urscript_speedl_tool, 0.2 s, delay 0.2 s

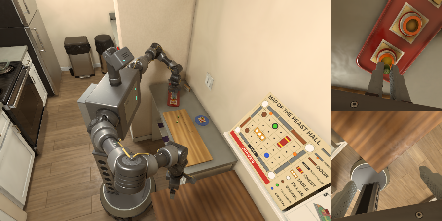R 85 956 448, 0 100 0, -19 0 -98, 110. L 126 1140 1391, 0 100 0, 96 0 28, 12. Base. Camera 1217, 3 69 72, 100 -4 0

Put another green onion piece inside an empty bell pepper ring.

speedl(in_tool([0.000, 0.000, 0.000, 0.00, 0.00, 0.00]), a=5) # right
rq_move(0) # right
speedl(in_tool([0.002, -0.002, 0.073, 0.00, 0.00, 0.00]), a=5) # left
rq_move(229) # left
set_base([0.000, 0.000, 0.00])
